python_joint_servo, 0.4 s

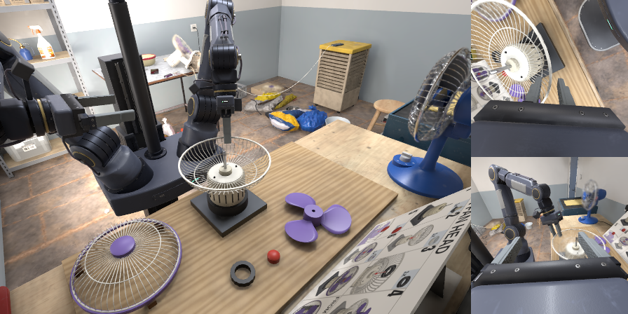R joints -31 -9 -43 108 52 95 75, 311 -159 350, -2 99 -16, 100 2 1, 110. L joints -11 -6 18 121 -15 54 87, 340 102 183, 29 -22 -93, -74 56 -36, 30. Torso joints 507. Base. Camera 881 -280 565, -66 50 -56, 62 78 -4
right.servo_j([-0.533, -0.162, -0.757, 1.877, 0.911, 1.662, 1.301])
right.gripper.move(0.110)
left.servo_j([-0.194, -0.102, 0.315, 2.115, -0.262, 0.935, 1.515])
left.gripper.move(0.030)
torso.move(0.507)
base.move(0.000, 0.000, 0.000)

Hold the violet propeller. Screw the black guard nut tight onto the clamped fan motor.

right.servo_j([-0.555, -0.020, -0.769, 1.786, 0.869, 1.634, 0.934])
right.gripper.move(0.080)
left.servo_j([-0.167, -0.140, 0.277, 1.965, -0.204, 1.099, 1.484])
left.gripper.move(0.070)
